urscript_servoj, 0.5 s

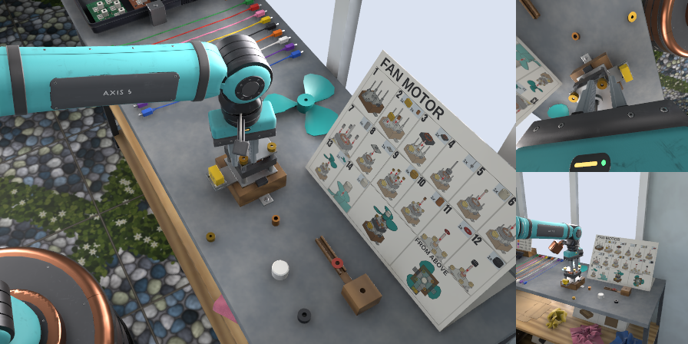R joints -8 1 104 0 75 -82, 654 82 128, 0 0 -100, -100 0 0, 25. Camera 542 -517 926, 13 57 -81, 97 -23 0
servoj([-0.1380, 0.0161, 1.8195, -0.0044, 1.3012, -1.4333])
rq_move(197)

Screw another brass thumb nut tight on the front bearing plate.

servoj([-0.1385, 0.0170, 1.8170, -0.0049, 1.3079, -2.6972])
